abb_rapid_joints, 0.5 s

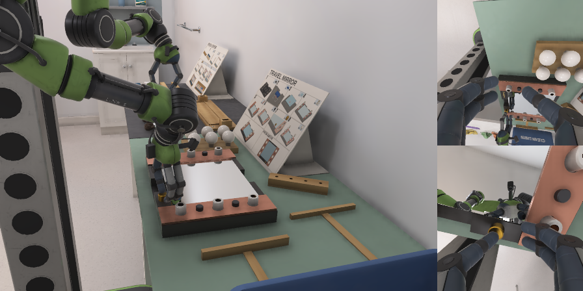R joints -12 -31 98 41 -77 69, 195 -123 67, 0 1 -100, 34 -94 0, 31, tips 0 -25 145, 12 23 146, -12 23 146. L joints 58 -16 112 41 -98 129, 263 359 219, -15 -40 -91, 98 -14 -10, 33, tips 0 25 145, 12 -24 147, -12 -24 146. Torso joints 837. Base. Camera 90 -908 505, 27 89 -37, 96 -28 3
T_ROB_R: MoveAbsJ [-12.0,-30.8,98.0,41.1,-77.4,69.0], vmax, fine, tool0;
T_ROB_R: g_MoveTo 31.0;
T_ROB_R: Set_thumb [0.0,-24.8,145.2];
T_ROB_R: Set_index [11.5,23.4,146.3];
T_ROB_R: Set_middle [-11.5,23.3,146.2];
T_ROB_L: MoveAbsJ [58.0,-15.9,112.3,40.8,-98.2,129.3], vmax, fine, tool0;
T_ROB_L: g_MoveTo 32.6;
T_ROB_L: Set_thumb [0.0,25.3,145.1];
T_ROB_L: Set_index [11.5,-24.4,146.8];
T_ROB_L: Set_middle [-11.5,-24.2,146.3];
Set_torso [837.1];
Set_base [0.0,0.0,0.0];

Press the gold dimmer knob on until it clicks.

T_ROB_R: MoveAbsJ [-12.5,-30.6,97.4,40.8,-76.6,69.3], vmax, fine, tool0;
T_ROB_R: g_MoveTo 29.9;
T_ROB_R: Set_thumb [0.0,-23.7,145.3];
T_ROB_R: Set_index [11.5,24.2,146.2];
T_ROB_R: Set_middle [-11.5,23.1,146.1];
T_ROB_L: MoveAbsJ [56.5,-16.3,112.4,40.4,-97.3,129.2], vmax, fine, tool0;
T_ROB_L: g_MoveTo 34.5;
T_ROB_L: Set_thumb [0.0,27.9,145.1];
T_ROB_L: Set_index [11.5,-27.0,146.8];
T_ROB_L: Set_middle [-11.5,-26.8,146.3];
Set_torso [836.2];
Set_base [0.0,-0.1,0.0];
